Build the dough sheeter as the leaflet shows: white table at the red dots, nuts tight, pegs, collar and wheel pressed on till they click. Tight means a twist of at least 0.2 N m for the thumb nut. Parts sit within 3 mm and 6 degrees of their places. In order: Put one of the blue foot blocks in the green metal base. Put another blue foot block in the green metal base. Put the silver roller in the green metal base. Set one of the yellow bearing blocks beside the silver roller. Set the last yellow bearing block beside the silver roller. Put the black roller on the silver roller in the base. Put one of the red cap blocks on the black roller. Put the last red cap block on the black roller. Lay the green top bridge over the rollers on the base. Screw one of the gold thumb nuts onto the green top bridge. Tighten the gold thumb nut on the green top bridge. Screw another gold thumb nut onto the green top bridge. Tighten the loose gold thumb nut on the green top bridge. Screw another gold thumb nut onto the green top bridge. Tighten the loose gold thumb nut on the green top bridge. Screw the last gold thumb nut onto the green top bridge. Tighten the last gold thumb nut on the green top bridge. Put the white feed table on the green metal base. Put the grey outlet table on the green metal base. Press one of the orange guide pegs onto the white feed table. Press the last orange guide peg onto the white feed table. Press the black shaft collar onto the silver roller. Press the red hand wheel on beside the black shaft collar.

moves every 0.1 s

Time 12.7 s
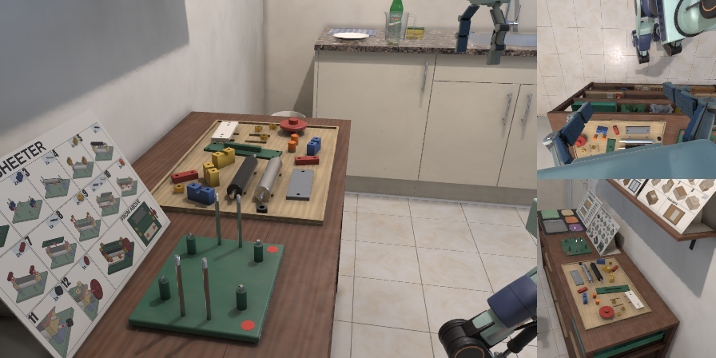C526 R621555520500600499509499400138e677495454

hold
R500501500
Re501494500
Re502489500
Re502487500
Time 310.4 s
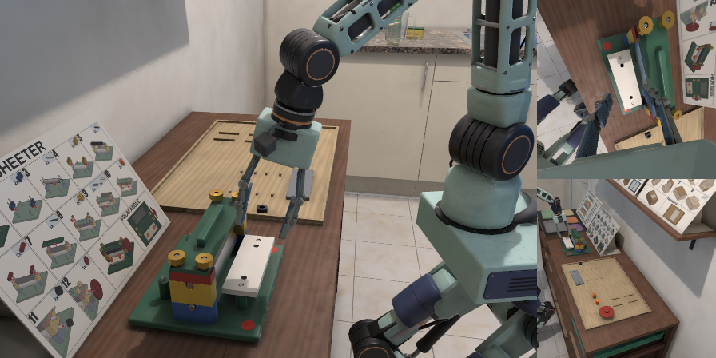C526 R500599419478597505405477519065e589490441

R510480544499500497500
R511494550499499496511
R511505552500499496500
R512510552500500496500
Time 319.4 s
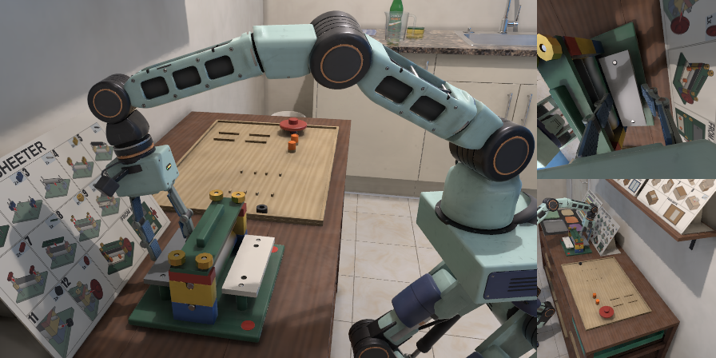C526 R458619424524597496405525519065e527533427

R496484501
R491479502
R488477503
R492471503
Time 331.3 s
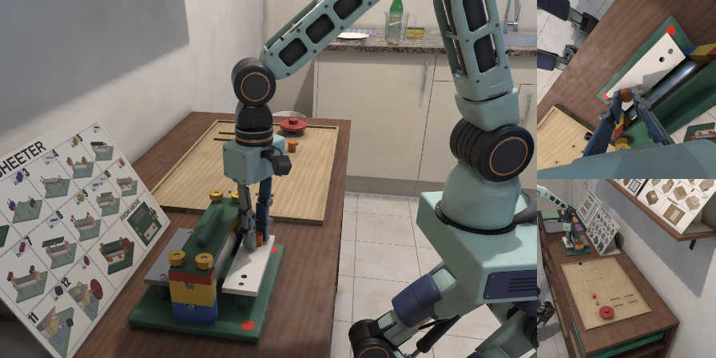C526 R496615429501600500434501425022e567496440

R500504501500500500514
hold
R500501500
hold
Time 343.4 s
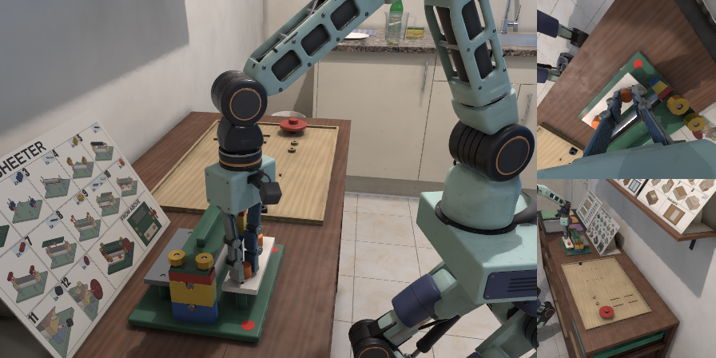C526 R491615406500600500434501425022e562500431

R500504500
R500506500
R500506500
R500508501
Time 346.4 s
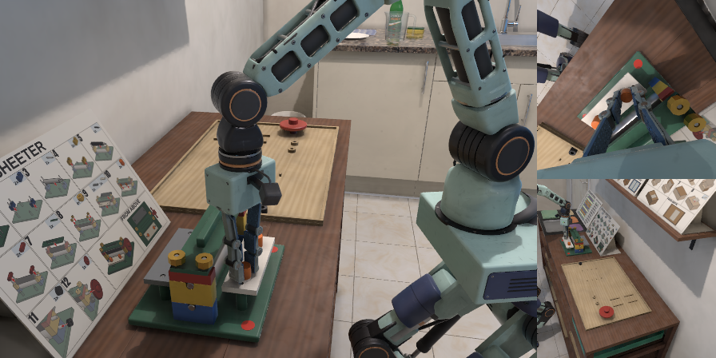C526 R491615406500600500434500425022e562500431

hold
hold
R500502500
R500504500500500500514
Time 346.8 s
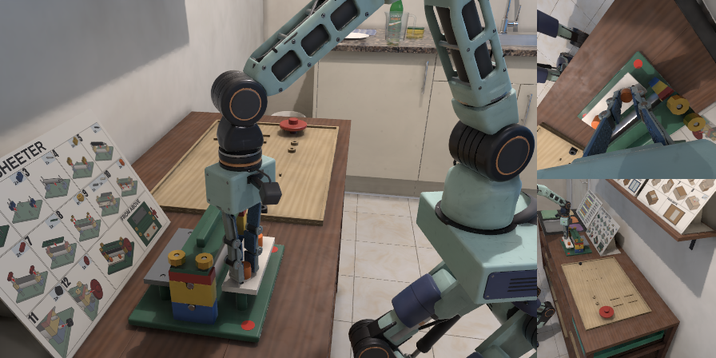C526 R491615406500600500434501425022e562500431

hold
R500501500
hold
hold
hold
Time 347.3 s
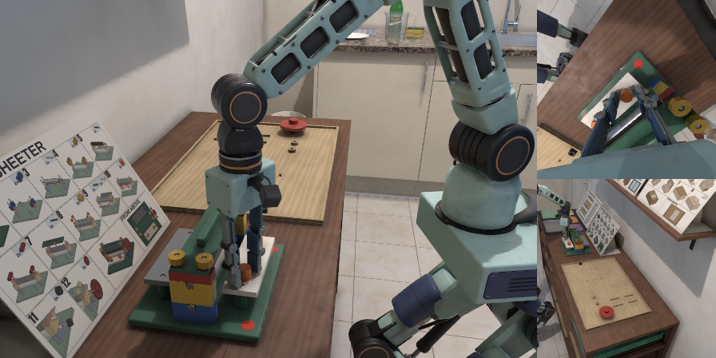C526 R491616406501600500434501425036e561500431

R500485501
R500470502
R501458507498502499500
R501455515496504499500
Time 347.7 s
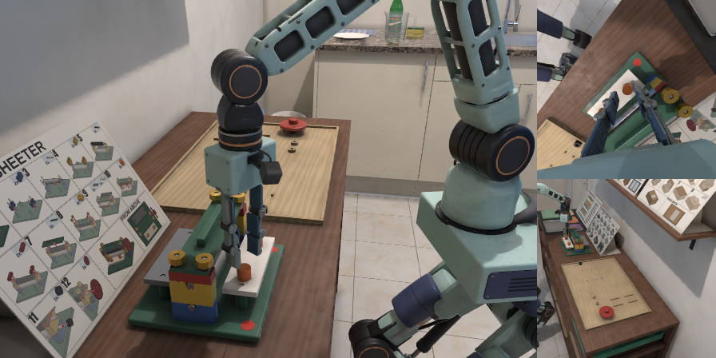C526 R491605407501600499433500426036e566497433

R501460526494506499500
R502471533491508498508
R502482537490509497500
R503490539489509496500
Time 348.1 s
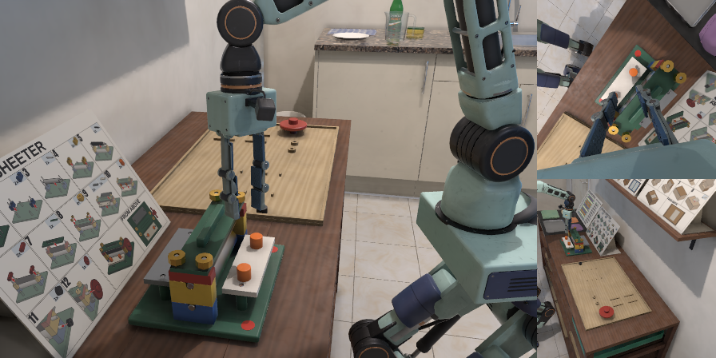C526 R492592420502599487425493434045e573494441

R502495540489510496500
R502499541489510496500
R502502539490509495500
R502503540490509495500
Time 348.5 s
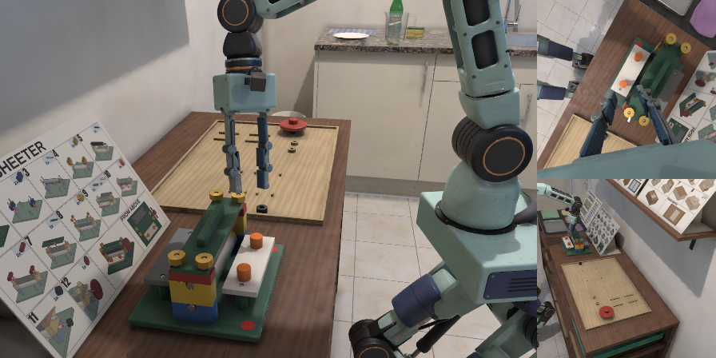C526 R493590437505595470416488447044e571494447

R502503539490509495500
R503502540490510495500
R503503540490509494500
R502503540490509494500
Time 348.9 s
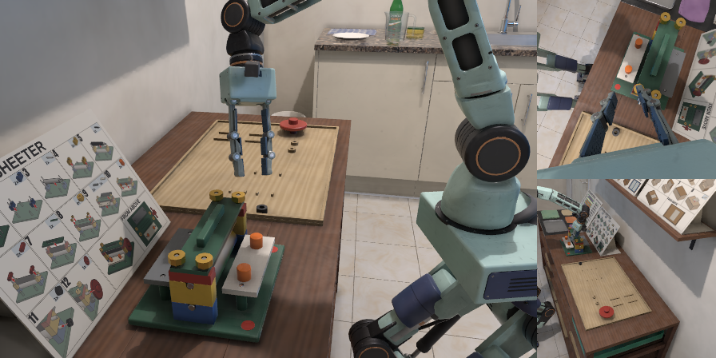C526 R494591454507589455408488462044e565497455

R502504540490509493500
R503505540490508493500
R502508539490508493500
R502511539490508493500
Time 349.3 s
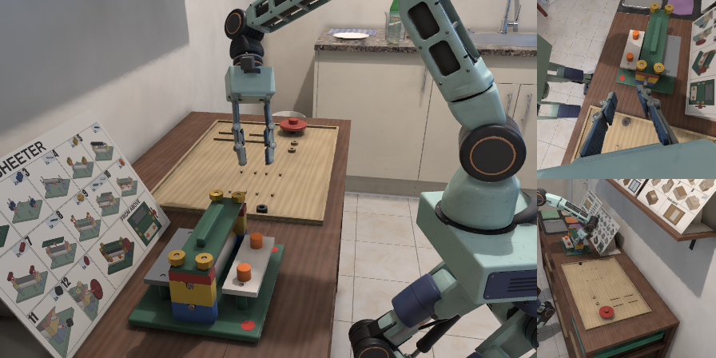C526 R494593471509580441403493475044e555504466

R502518537490507493500
R502526531492506493500
R501536520495504495500
R501543509498502498500
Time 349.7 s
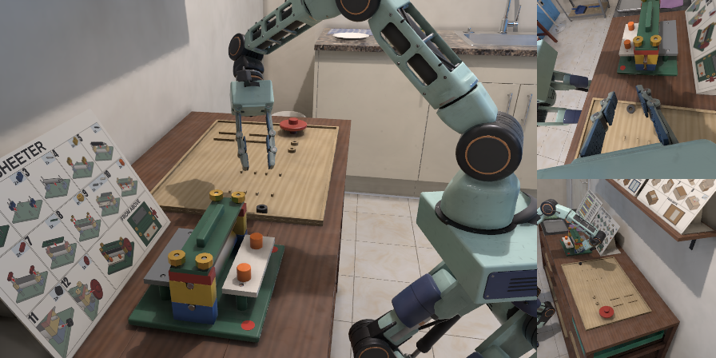C526 R495604485511571431401500484044e545517479

R500538502
R500527500
R500515500
hold
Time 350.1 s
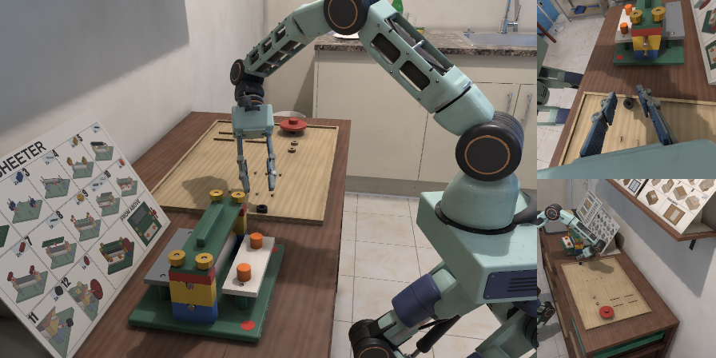C526 R495616485511571430401500485044e542522481

hold
hold
R503509499500500500492
R506519498
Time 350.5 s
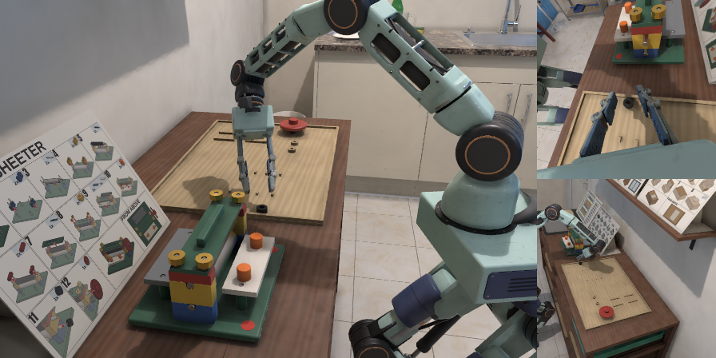C526 R496618485511571431401500485044e541522481

R505524499
R502523500
R500519500
R500513500
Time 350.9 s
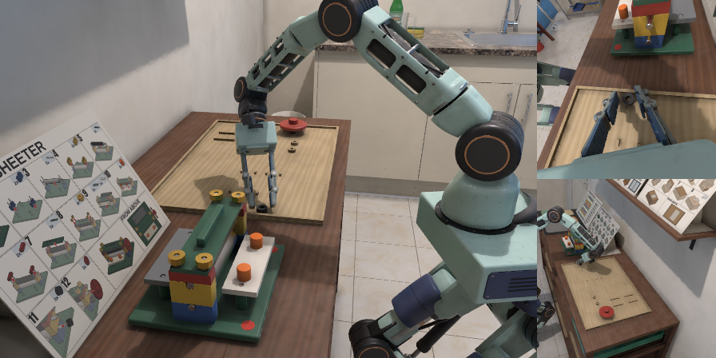C526 R497628485511571430401500485036e539526483

R500507500
hold
hold
R500500500500500500476
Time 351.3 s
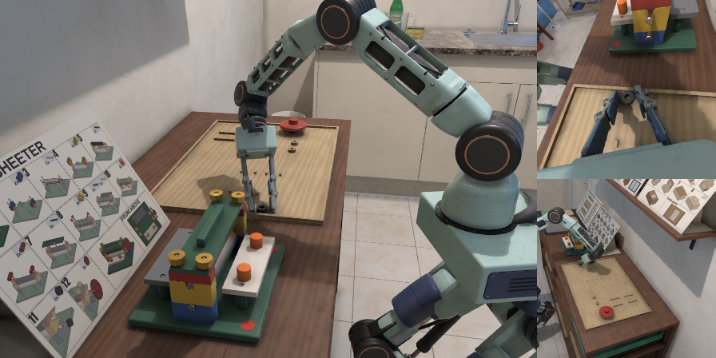C526 R497630485511571430401500485036e539527484

hold
hold
hold
hold
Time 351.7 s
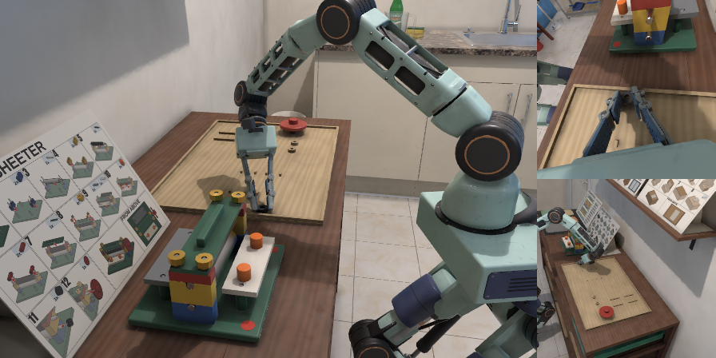C526 R497630485511571430401500485023e539527484

hold
hold
hold
R500484500
R500467500500499501500
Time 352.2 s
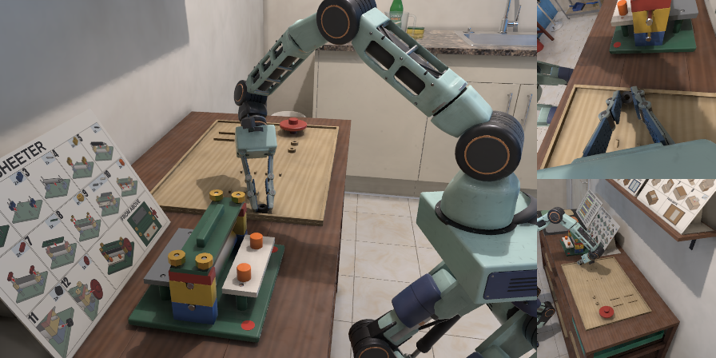C526 R497627485511571430401500485023e539526483

R500454498500497504500
R499454496498493508500
R497468494497486516500e512485493
R496487493497480522500
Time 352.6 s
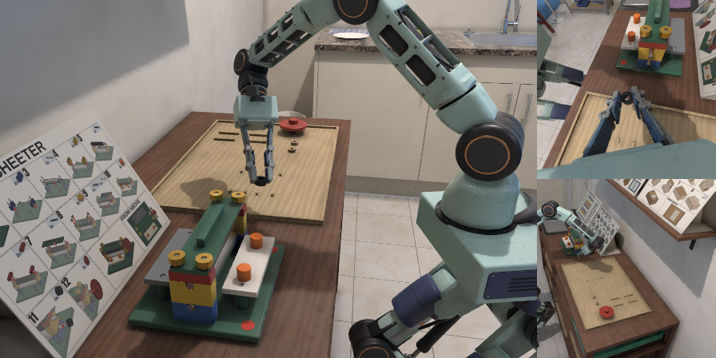C526 R496611484509571430403491478023e546517479

R495498491498477525500
R495500491498477526500
R495499491498478526500
R495499491499478526500
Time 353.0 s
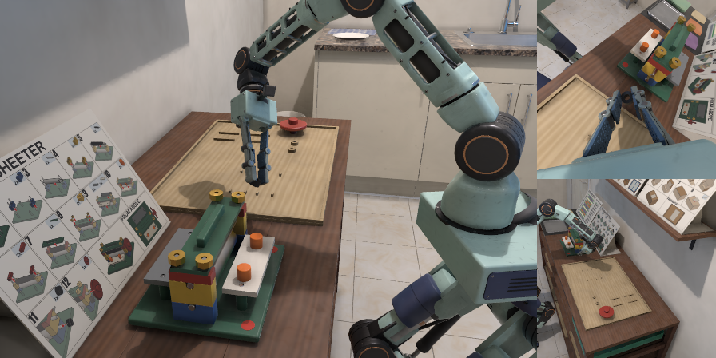C526 R494609479505571430430452447023e549514480

R495499491500478526500
R495499491500477527500
R496499491500477526500
R496499491500477526500
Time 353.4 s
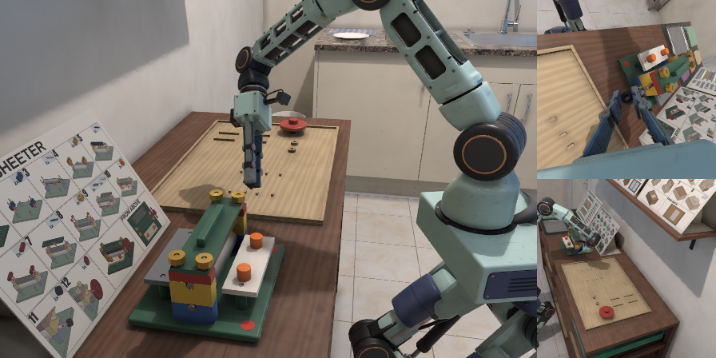C526 R492609475500572430475433431023e553512481

R495499491501477526500
R495499491501477526500
R495499491501478526500
R495499492502478527500
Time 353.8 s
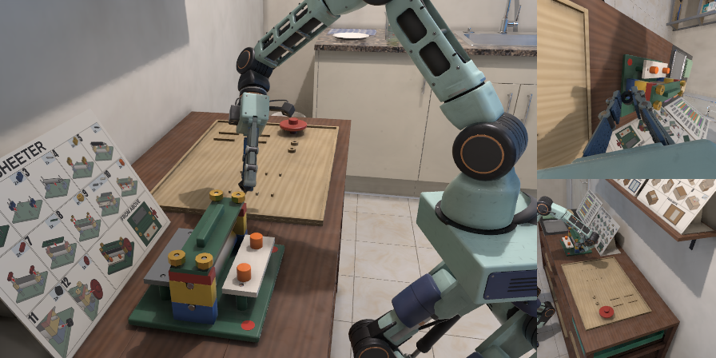C526 R490608471496572430526433430023e556510482

R496499491503477526500
R496499491503478525500
R495499491503477526500
R495499491503477527500
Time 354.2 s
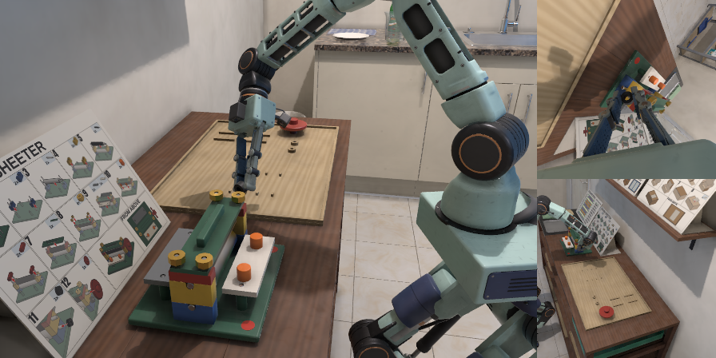C526 R488608468491572431570455445023e559508483

R495499491504477526500
R495501491504478526500
R496507491504479524500
R497515493504482521500
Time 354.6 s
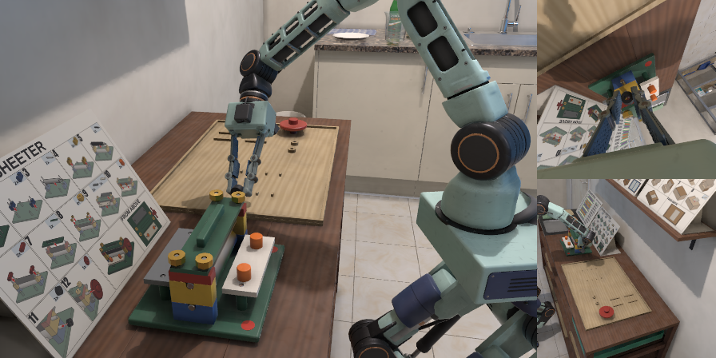C526 R486609464487571431595490471023e561508484

R498522496502490512500
R499524499501497504500
R500515500
R500505500
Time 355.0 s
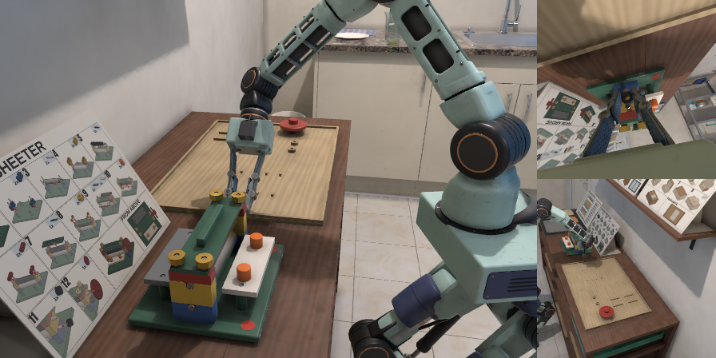C526 R486617462486571431598500480023e559511488

hold
R500500500
R500502500
R498511498499500500500
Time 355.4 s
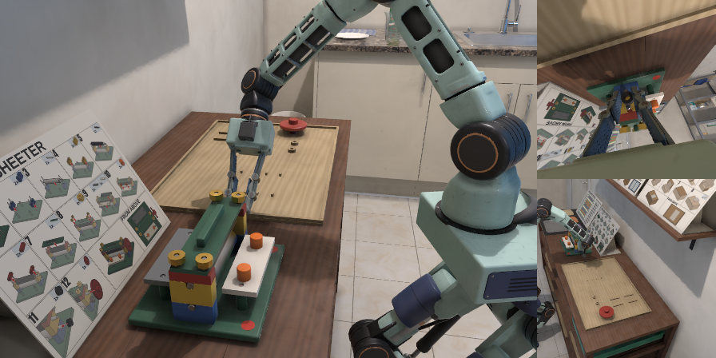C526 R486618463485571431598501480023e559511488

R496519495498499499500
R495518493
R496511492
R498504492500501500500
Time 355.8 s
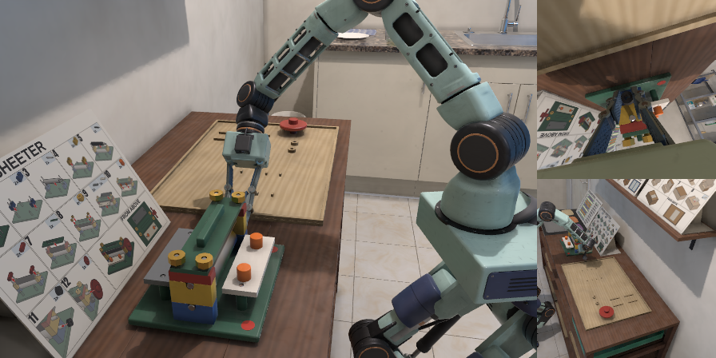C526 R484624460487570430598499481023e555516490

R499502493
R499500494
R499500494
R499500496
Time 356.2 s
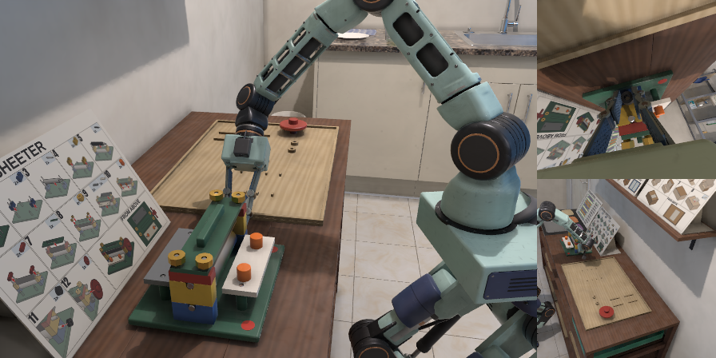C526 R483625457486570430598499480023e554516489

hold
hold
R499500497
R499500493
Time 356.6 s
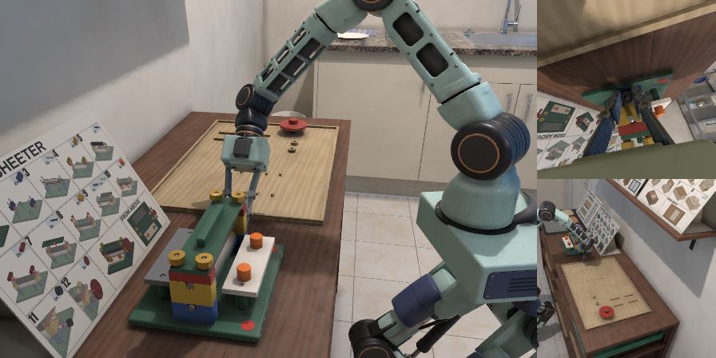C526 R483625456486570429598499480023e554516489

R499500493
R499500495
R499500495
R498500495
R498500494
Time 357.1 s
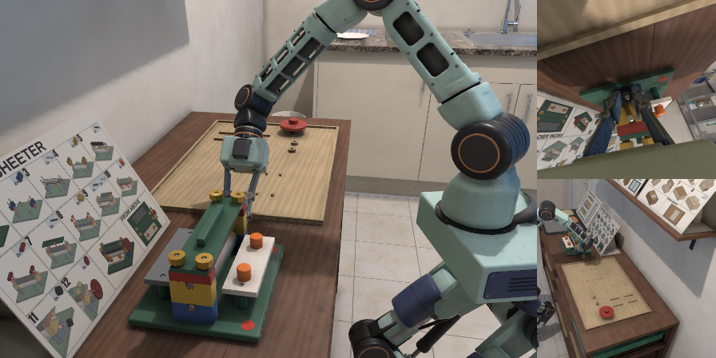C526 R483625455487570430598499481023e554515488

hold
hold
R499500497
R500500499
R500500502
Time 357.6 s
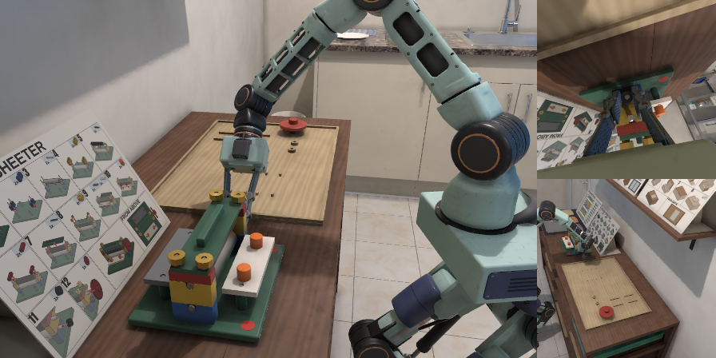C526 R483625455487570430598499481023e554515488

R501500504
hold
R500500503
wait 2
R499500499
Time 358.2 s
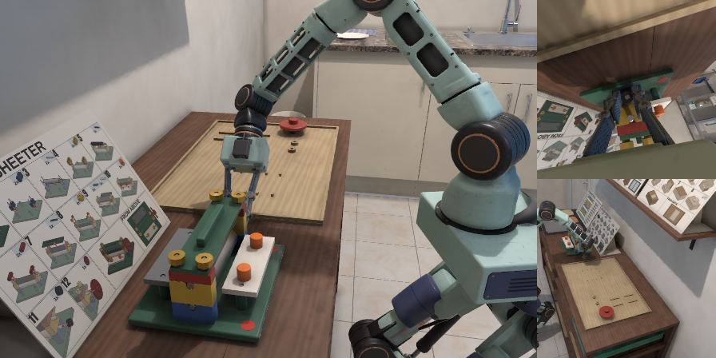C526 R483625455487570430598499481023e554515489

R499500497
R499500496
R499500497500500500516
hold
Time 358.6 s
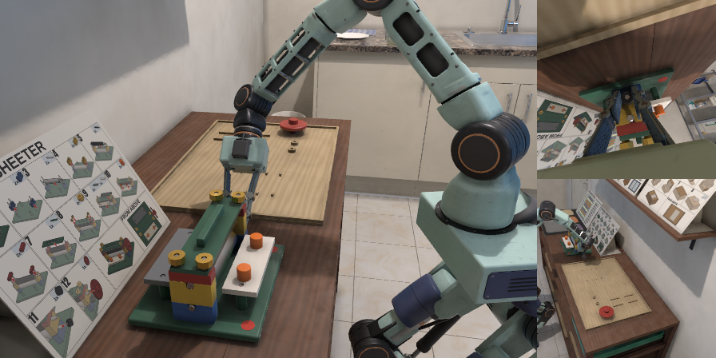C526 R483625455487570430598499481025e554515488

hold
hold
hold
hold
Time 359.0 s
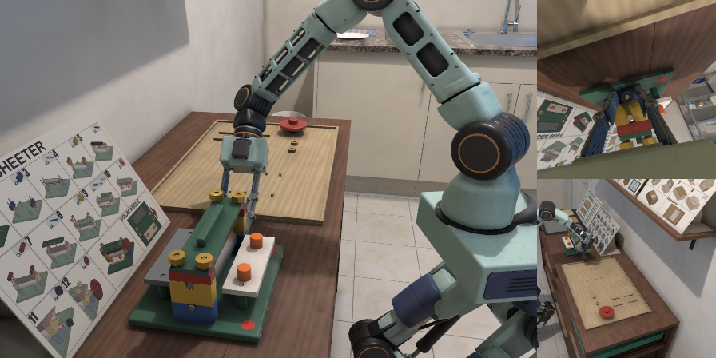C526 R483625455487570430598499481039e554515488

R502491509
R503481518
R504473520501500500500
R505473518504500500500
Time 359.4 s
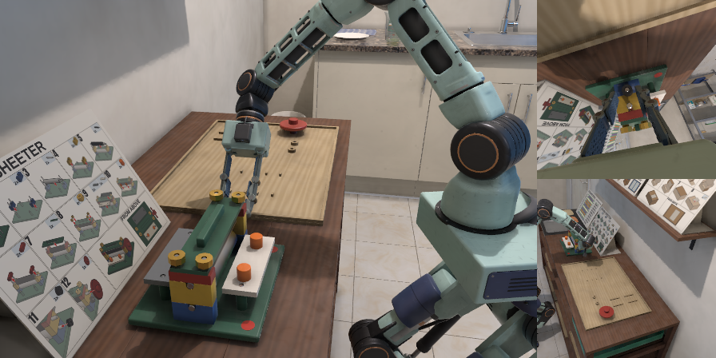C526 R484616461487571431598499481039e557512488

R508479530509499501500
R512488545513498501500
R513494554515498501500
R514496554516498501510
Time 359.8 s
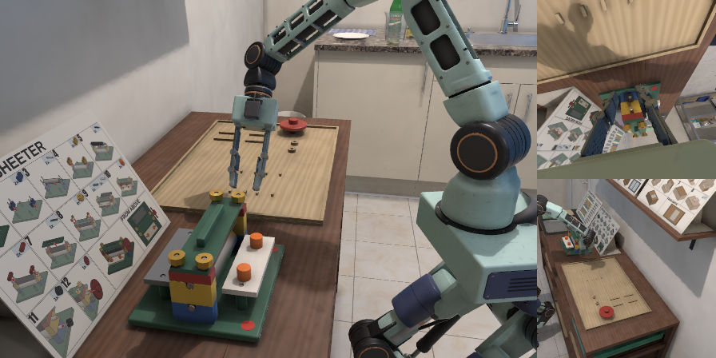C526 R489611481486583446598505483039e564507484

R514497555516498501500
R513497555516498501500
R513498555516498501500
R514497554516498500500
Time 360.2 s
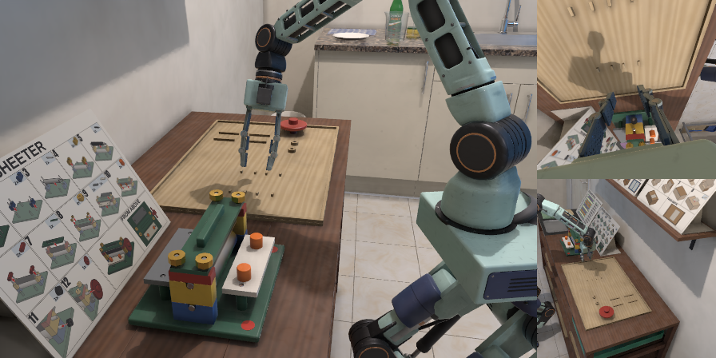C526 R495610504486593465599510488049e568504483

R514497553516498500500
R514497555517498500500
R514497555517497500500
R514497555517497500500
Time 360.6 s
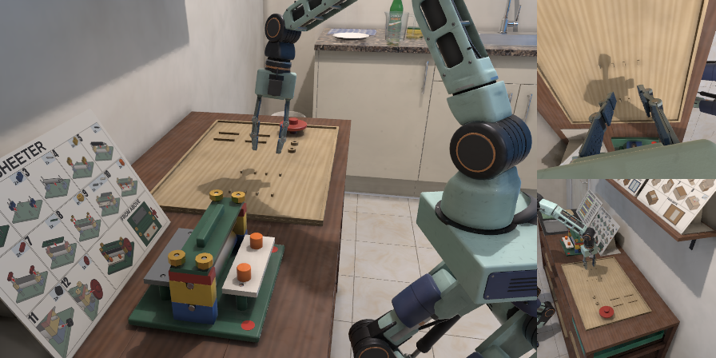C526 R501609528486598488599513495049e570503483

R513496554517498500500
R513496555517498499500
R513496554516498499500
R514497555516498499500
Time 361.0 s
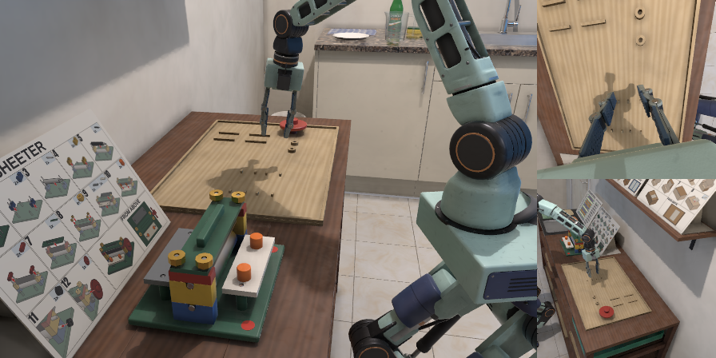C526 R505607549487599508599513500049e571503484

R514497555517498499500
R514497554517498499500
R513496554517498499500
R514496555517498499500
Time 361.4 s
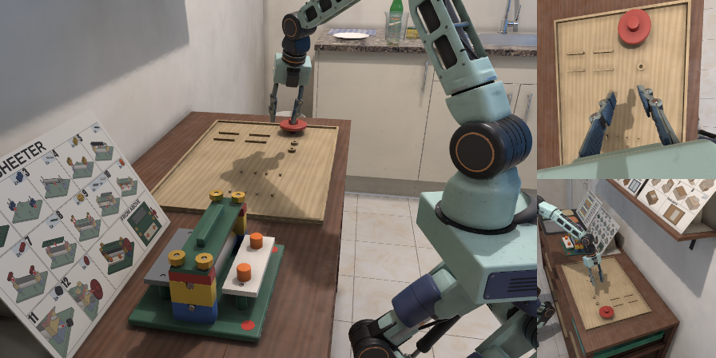C526 R512605575488593534599510507049e570505487

R513496555517498498500
R513496554517498498500e490508507
R513496554517498498500e489510508
R513497553516498498500e489512510
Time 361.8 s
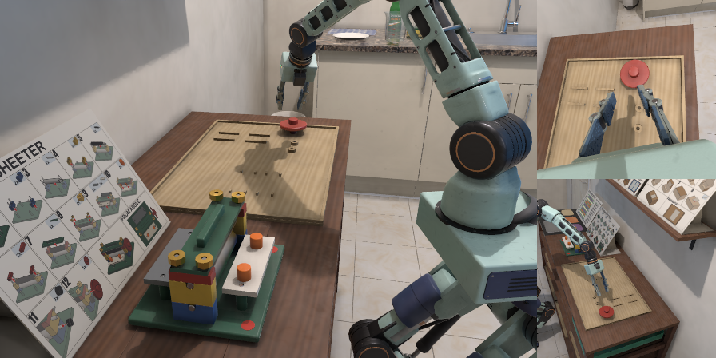C526 R517604596489584552599506512049e567509491

R513498553516498498500
R512500549516498498500
R508508535512499499500
R504514519507500499500
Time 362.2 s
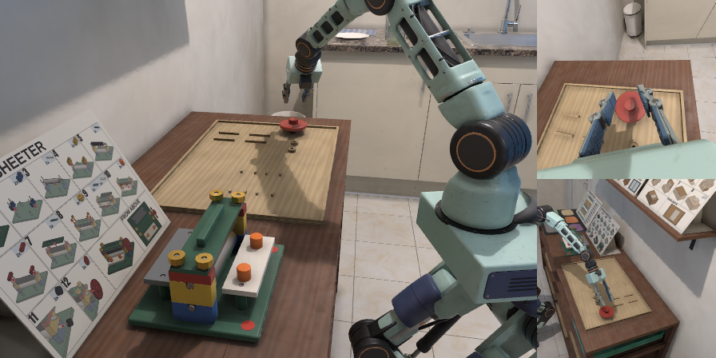C526 R522604616490573568599500515049e562515496

R501511508503500500500
hold
hold
R499501499
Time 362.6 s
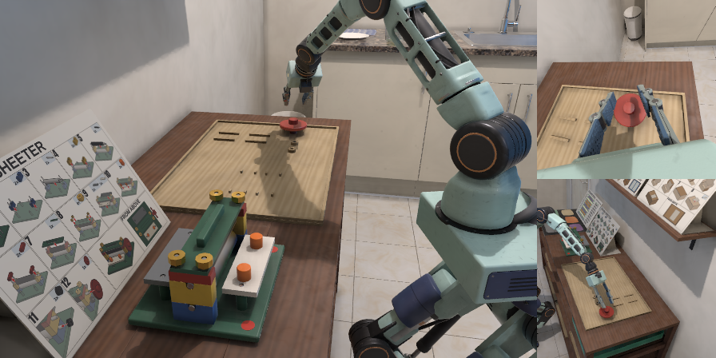C526 R523607618490571570599500515049e561517497

hold
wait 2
R500501499
hold
hold
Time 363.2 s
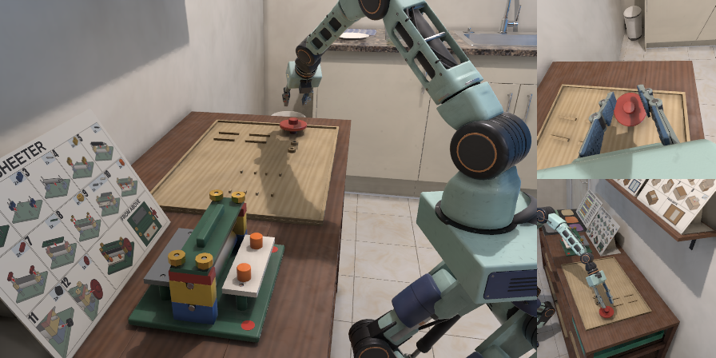C526 R522607618490571570599500515049e560517497

hold
R498511497
R495522495
R495527496500501500500
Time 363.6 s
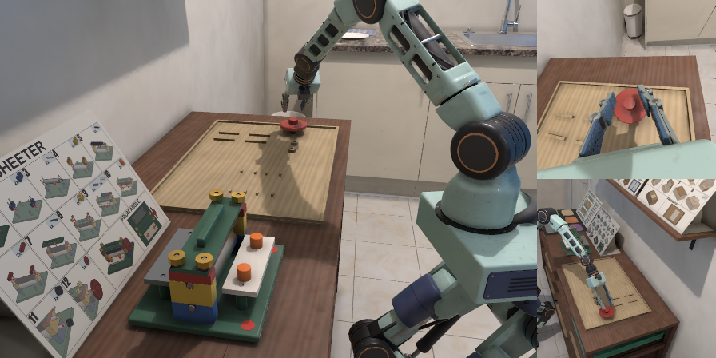C526 R521613616490571570599500515049e558519497

R497525498
R499522498
R500516499
R501508500
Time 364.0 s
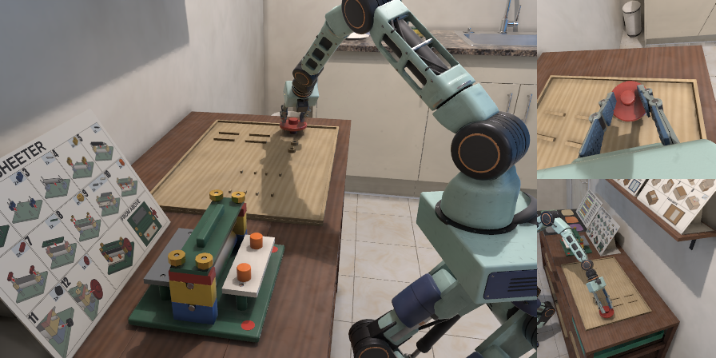C526 R521622616490571570599500514049e553523498

hold
hold
R500500500500500500468
hold
hold
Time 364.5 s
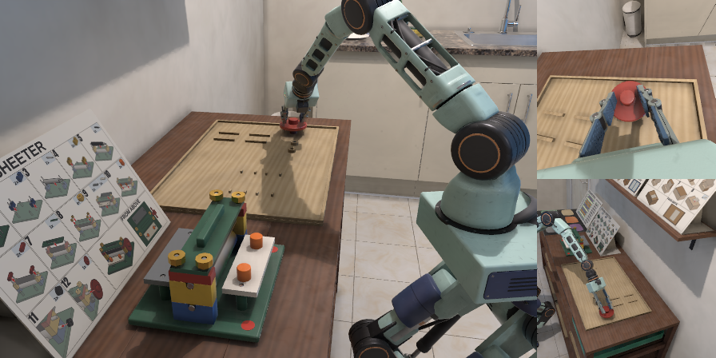C526 R521622616490571570599500514043e553524498

hold
hold
hold
hold
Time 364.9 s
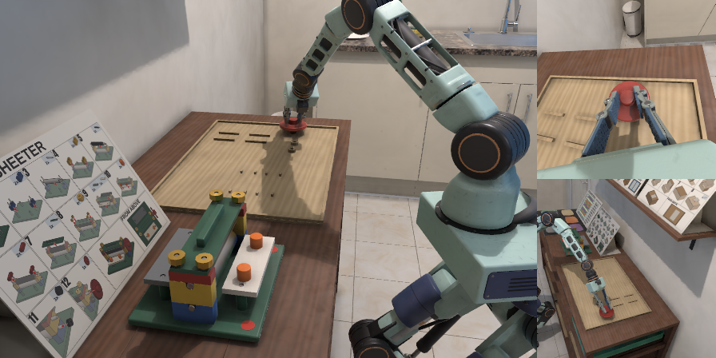C526 R521622616490571570599500514031e553524498

hold
R500496500
R500490500
R500484500
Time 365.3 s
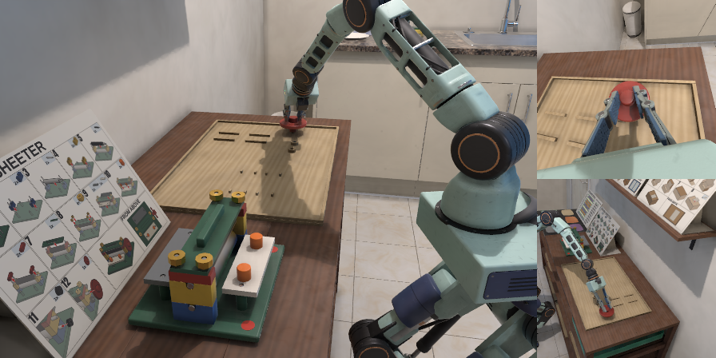C526 R521619616490571570599500514031e553523498

R500482498
R498481491497500501500
R495480480494500501500
R492485466489501502500
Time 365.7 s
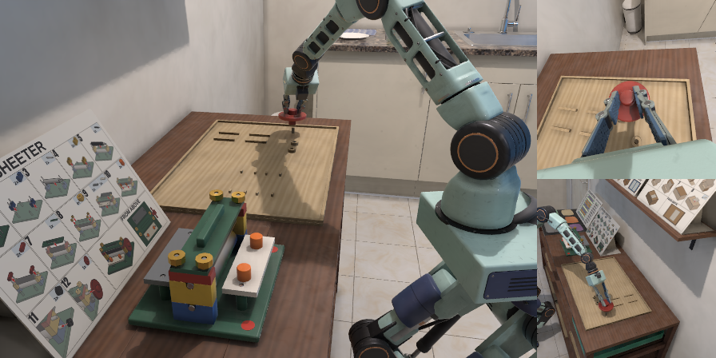C526 R520611610490575566599502514031e559517495

R488491453485502502500
R487494448483502502500
R486495447483502502500e513486489
R487494447482502502500e510488490
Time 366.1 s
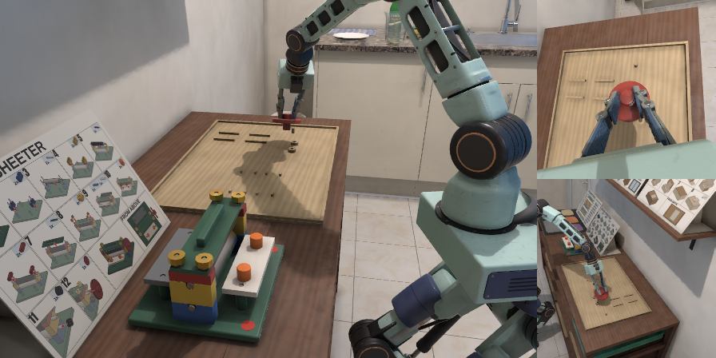C526 R514608588489588547599508509031e566509490

R486494446482502502500
R487495447482502502500
R487496447482502502500
R487495447482502501500
